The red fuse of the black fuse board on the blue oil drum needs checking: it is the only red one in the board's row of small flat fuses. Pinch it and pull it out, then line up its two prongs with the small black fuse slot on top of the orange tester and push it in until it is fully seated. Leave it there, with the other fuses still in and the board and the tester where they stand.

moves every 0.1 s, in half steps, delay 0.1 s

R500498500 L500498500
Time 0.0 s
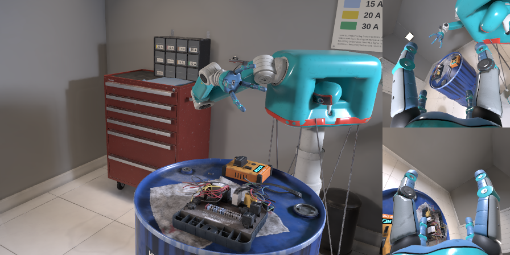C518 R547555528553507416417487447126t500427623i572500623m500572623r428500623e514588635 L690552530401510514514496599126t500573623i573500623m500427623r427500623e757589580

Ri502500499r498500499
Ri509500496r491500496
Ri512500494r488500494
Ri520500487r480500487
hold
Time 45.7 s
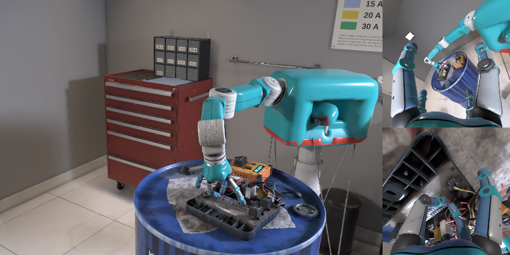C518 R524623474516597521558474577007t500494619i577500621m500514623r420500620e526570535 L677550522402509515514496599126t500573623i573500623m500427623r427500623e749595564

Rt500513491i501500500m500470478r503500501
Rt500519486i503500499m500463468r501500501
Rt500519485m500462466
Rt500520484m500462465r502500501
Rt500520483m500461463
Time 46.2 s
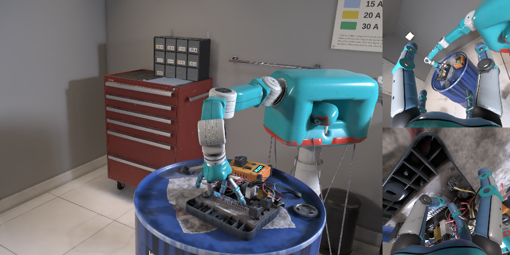C518 R524623474516597521558474577006t500494619i577500621m500514623r420500620e526570535 L677550522402509515514496599126t500573623i573500623m500427623r427500623e749595564

Rt500516486m500463464
Rt500513489i499500500r503500502
Rt500514489i499500501
Rt500515488i499500501m500466464r504500502
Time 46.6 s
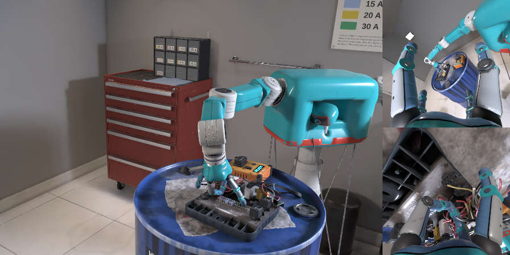C518 R524624474516596521558474577000t500501614i578500621m500506620r420500619e526570534 L677550522402509515514496599126t500573623i573500623m500427623r427500623e749595564

Rt500516486i498500501m500465462
Rt500518485m500464461
Rm500463461r504500502
Rr504500502
Rt500518484m500462460
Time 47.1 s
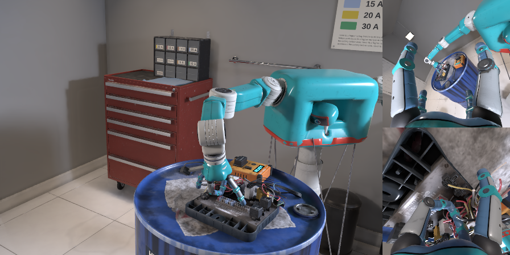C518 R524623474516596521558474577000t500502616i576500622m500507621r421500620e526570534 L677550522402509515514496599126t500573623i573500623m500427623r427500623e749595564

R499504501t500518483m500462459
Rm500462458
Rm500463459
R500502500499500504500t500510492i506500497m500471474r497500499
R499498499494500506500t500494502i512500494m500492493r492500495
R497500497493500507500t500483507i516500491m500508501r485500490
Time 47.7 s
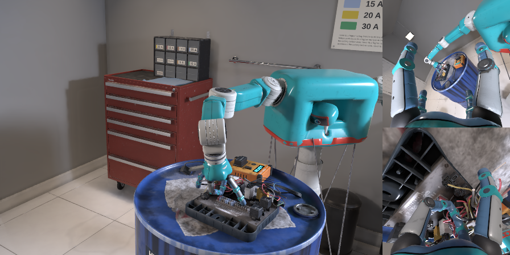C518 R524623473515597520558475577000t500502616i579500620m500507622r419500620e526569535 L677550522402509515514496599126t500573623i573500623m500427623r427500623e749595564

R497500494493500507500t500483507i512500492m500510502r486500490
R497500494493498507500m500510502r490500492
R499504496t500488505i503500497m500510502
R497506497t500487505i503500497m500509502r498500498
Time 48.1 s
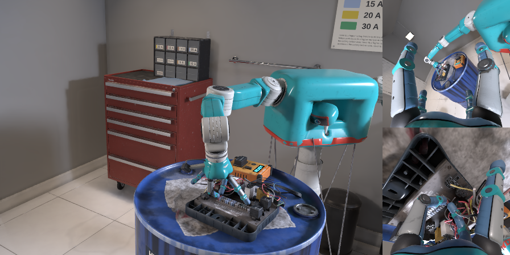C518 R524623472511598515559482579007t500492619i592500612m500513622r405500610e524568537 L677550522402509515514496599126t500573623i573500623m500427623r427500623e749595564

R497506497501500499500i503500497m500508502
R499504499503500497500t500499500i502500498
R499504499507500496500t500503499m500505502
R499504499509500494500
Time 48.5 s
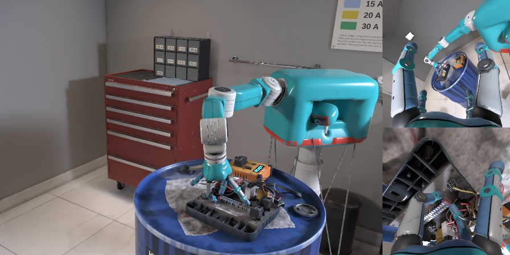C518 R523623471512598516558480579023t500481624i591500613m500517622r404500608e526569535 L677550522402509515514496599126t500573623i573500623m500427623r427500623e749595564

R500504500507500496500
R501502501503500497500m500503503
hold
Rm500503503
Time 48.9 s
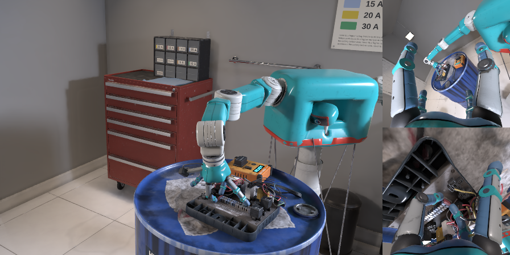C518 R523623471515597521558474578020t500484623i590500614m500517623r404500608e531570531 L676550522402509515514496599126t500573623i573500623m500427623r427500623e749595564

hold
hold
Rm500503502
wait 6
Rm500503501
hold
R501504501t500498500m500506501
R503504503500500500500
hold
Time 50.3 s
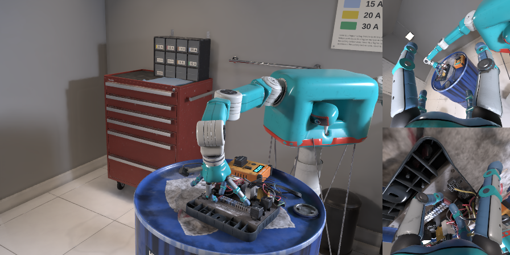C518 R523623471515597521557474578020t500483623i590500614m500517623r404500608e531570531 L677550522402509515514496599126t500573623i573500623m500427623r427500623e749595564

R504502501m500506502
R503502503497500503500t500499501m500507502
R503504503494500506500t500498501
R503504503493500504500
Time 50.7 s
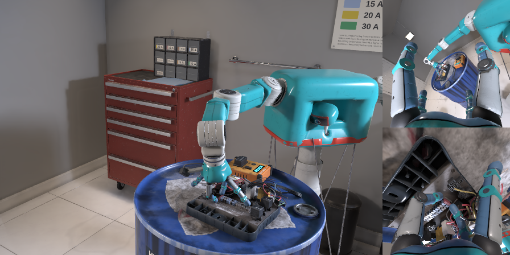C518 R523623472515597521558475578022t500482623i590500614m500518622r404500608e529570532 L677550522402509515514496599126t500573623i573500623m500427623r427500623e749595564

R503504503493500504500
Rm500507503
hold
Rt500500499
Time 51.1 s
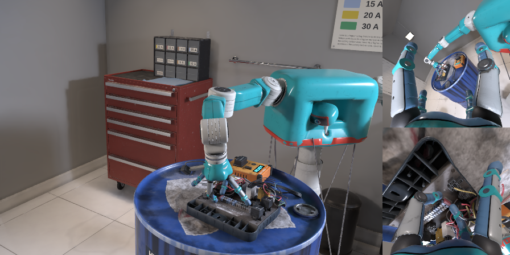C518 R524623472512598516558479579024t500481624i590500614m500518622r404500608e526569535 L676550522402509515514496599126t500573623i573500623m500427623r427500623e749595564

Rt500501500
Rm500507504
hold
hold
Rm500508503
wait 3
Rm500508503
hold
hold
R501506504503500500500t500504500i506500495m500500502
R503506506506500497500t500504498m500497499r501500501
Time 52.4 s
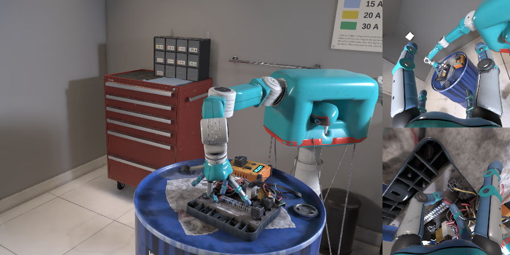C518 R524623472513598517558479579023t500482624i590500614m500518623r404500608e526569535 L677550522402509515514496599126t500573623i573500623m500427623r427500623e749595564

R503506503509500494500t500507497i502500498m500492497r504500504
R501506501509500494500t500506497i497500502m500493497r505500504
Ri495500504r505500504
Ri497500502r505500504
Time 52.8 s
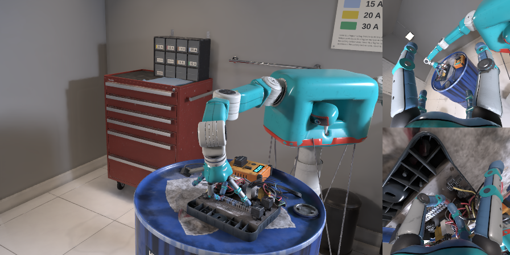C518 R524624472516596523557472577010t500489621i590500614m500512621r408500612e529570532 L677550522402509515514496599126t500573623i573500623m500427623r427500623e749595564

R499504501500500500500t500501500i499500501r505500504
Rr506500504
Ri501500499
Rr503500502
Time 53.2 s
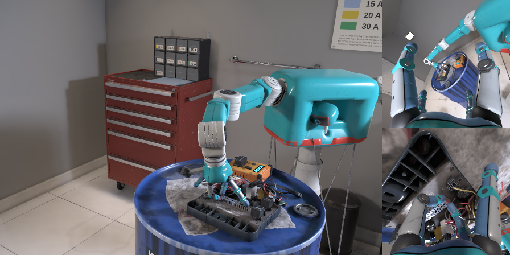C518 R525624472517596523557472577009t500489621i587500616m500511620r414500617e530571531 L677550522402509515514496599126t500573623i573500623m500427623r427500623e749595564

Rm500497499r504500502
Ri498500501
Ri496500502
Ri496500502r504500502
Ri496500502
R499502501i496500502
hold
